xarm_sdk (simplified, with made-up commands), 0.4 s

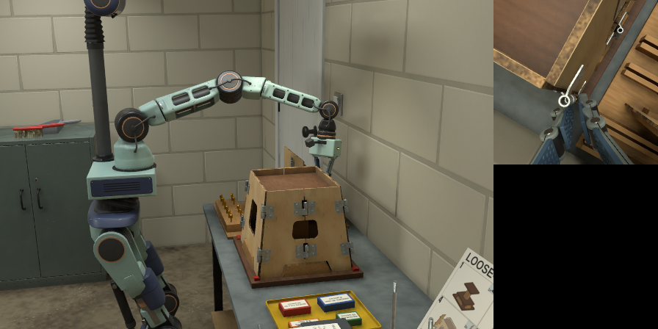R 667 -110 178, -12 -12 -99, -71 71 0, 11. Base. Camera 118 -1864 742, 16 96 -25, 99 -17 -2
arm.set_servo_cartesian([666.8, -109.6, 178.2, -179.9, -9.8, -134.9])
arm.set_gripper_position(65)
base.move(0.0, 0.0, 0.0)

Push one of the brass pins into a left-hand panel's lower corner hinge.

arm.set_servo_cartesian([667.2, -108.2, 170.6, -179.9, -9.9, -134.9])
arm.set_gripper_position(0)
base.move(0.1, 0.0, 0.0)
